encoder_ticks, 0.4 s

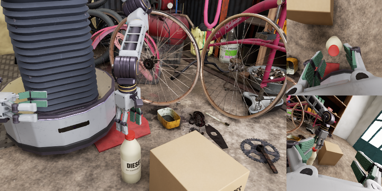R joints 1 20 -13 78 -69 62 -116, 530 -112 453, 33 94 -11, 93 -30 22, 112. L joints 26 23 -51 71 -145 75 -121, 525 165 287, 1 0 -100, 39 -92 0, 64. Torso joints 68. Camera 1175 -122 803, -77 41 -49, 47 88 0
2056,2273,1904,2941,1257,2753,731,112,2341,2306,1465,2861,396,2896,666,64,68

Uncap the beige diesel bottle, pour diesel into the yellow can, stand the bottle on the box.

2056,2273,1904,2940,1258,2753,730,112,2345,2272,1451,2763,390,2827,643,64,69
